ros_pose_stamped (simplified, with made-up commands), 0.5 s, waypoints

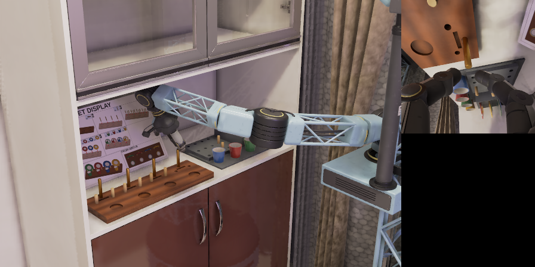R 651 521 121, 4 -47 -88, 98 -15 13, 20, tips 0 -23 176, 30 124 157, 0 21 178, -30 124 157. Camera -949 1700 970, 72 -58 -37, -63 -77 -1
pose: {position: {x: 0.6515, y: 0.5209, z: 0.1207}, orientation: {x: 0.747, y: 0.619, z: -0.138, w: 0.200}}
gripper: {position: 0.0203}
thumb: {thumb_x: 0.0000, thumb_y: -0.0229, thumb_z: 0.1759}
index: {index_x: 0.0303, index_y: 0.1242, index_z: 0.1569}
middle: {middle_x: 0.0000, middle_y: 0.0207, middle_z: 0.1780}
ring: {ring_x: -0.0303, ring_y: 0.1245, ring_z: 0.1569}

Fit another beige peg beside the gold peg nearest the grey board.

pose: {position: {x: 0.6678, y: 0.3298, z: 0.1004}, orientation: {x: 0.776, y: 0.590, z: -0.154, w: 0.163}}
gripper: {position: 0.0200}
thumb: {thumb_x: 0.0000, thumb_y: -0.0232, thumb_z: 0.1761}
middle: {middle_x: 0.0000, middle_y: 0.0214, middle_z: 0.1781}
ring: {ring_x: -0.0303, ring_y: 0.1245, ring_z: 0.1572}
